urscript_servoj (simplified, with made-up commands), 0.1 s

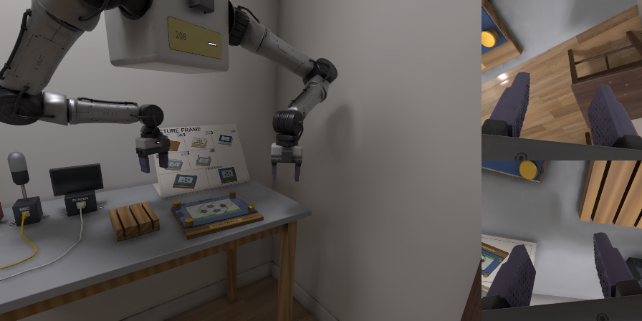R joints -52 15 -67 120 -41 -84 71, -127 -6 167, -1 0 -100, -10 -99 0, 60. L joints 60 44 -118 123 41 -66 -151, 275 184 148, 0 0 -100, 92 40 0, 60. Torso joints 653. Base. Camera 567 -555 398, -51 82 -25, 85 53 0
right: servoj([-0.9073, 0.2685, -1.1713, 2.0966, -0.7222, -1.4747, 1.2376])
right: rq_move(92)
left: servoj([1.0450, 0.7619, -2.0572, 2.1403, 0.7220, -1.1552, -2.6370])
left: rq_move(92)
set_torso([0.653])
set_base([0.000, 0.000, 0.0000])

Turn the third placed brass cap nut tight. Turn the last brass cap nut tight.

halt
